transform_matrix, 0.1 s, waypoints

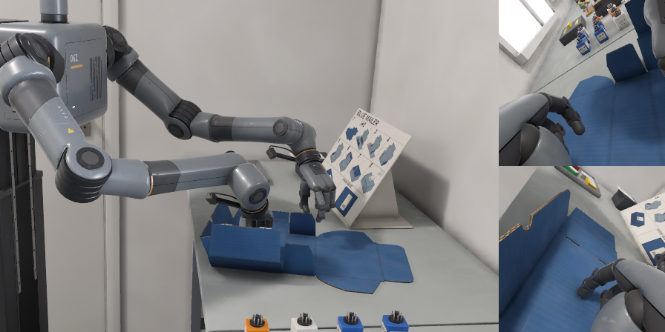R 556 -33 17, 1 2 -100, 10 100 2, 59, tips 17 -6 123, 28 94 125, 6 44 73, -13 40 65. L 693 86 74, 6 -6 -100, -60 79 -9, 36, tips 17 -10 113, 27 -82 114, 6 -44 75, -13 -40 66. Base. Camera 763 -1369 600, -16 95 -27, 98 18 5
right matrix: -0.995 0.096 0.014 0.556 0.096 0.995 0.017 -0.033 -0.012 0.018 -1.000 0.017; gripper: 0.059; thumb: 0.017 -0.006 0.123; index: 0.028 0.094 0.125; middle: 0.006 0.044 0.073; ring: -0.013 0.040 0.065
left matrix: -0.796 -0.602 0.062 0.693 -0.605 0.794 -0.063 0.086 -0.012 -0.088 -0.996 0.074; gripper: 0.036; thumb: 0.017 -0.010 0.113; index: 0.027 -0.082 0.114; middle: 0.006 -0.044 0.075; ring: -0.013 -0.040 0.066
base: 0.000 0.000 0.000

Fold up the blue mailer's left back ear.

right matrix: -0.995 0.099 0.009 0.555 0.099 0.995 -0.001 -0.036 -0.009 0.000 -1.000 -0.002; gripper: 0.055; thumb: 0.016 -0.002 0.124; index: 0.028 0.095 0.125; middle: 0.006 0.044 0.072
left matrix: -0.793 -0.606 0.059 0.694 -0.609 0.791 -0.063 0.091 -0.009 -0.086 -0.996 0.067; gripper: 0.034; thumb: 0.018 -0.011 0.113; index: 0.027 -0.077 0.109; middle: 0.006 -0.044 0.074
base: 0.000 0.000 -0.001
